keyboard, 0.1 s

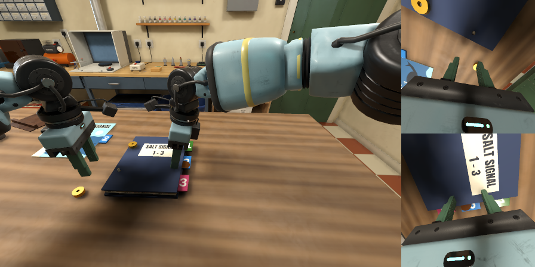R -69 309 346, -22 98 1, 1 -1 100, 60. L -276 286 289, 0 100 -1, 17 -1 -98, 41. Base. Head -7 34. Camera 350, 0 56 83, 100 0 0

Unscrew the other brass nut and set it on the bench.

R> x1 L> d6 r1 w9 e11
